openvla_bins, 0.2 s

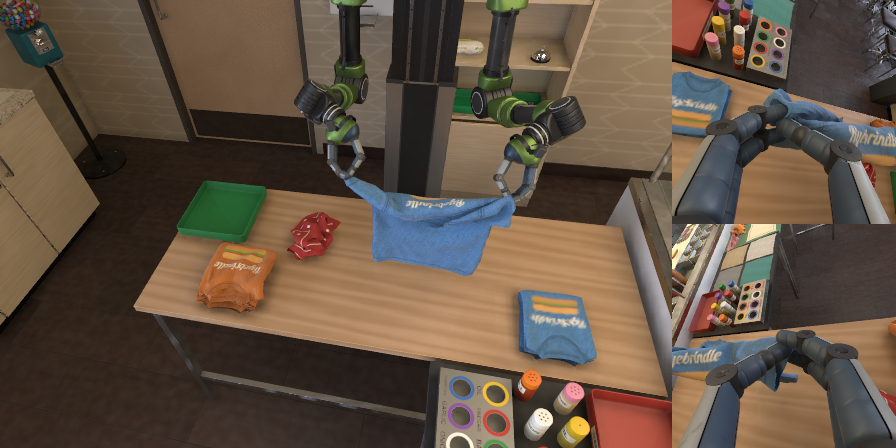R 31 -128 1161, 14 99 -9, -94 16 30, 0, tips 0 -2 140, 12 1 143, -12 7 145. L 426 -66 1106, -28 96 10, -96 -27 -6, 0, tips 0 1 140, 12 -6 145, -12 -2 142. Base. Camera 1190, -6 -68 -73

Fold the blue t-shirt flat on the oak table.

125 130 125 129 128 132 0 128 128 128 128 128 128 128 128 128 127 125 116 121 127 129 0 128 128 128 128 128 128 128 128 128 128 128 128
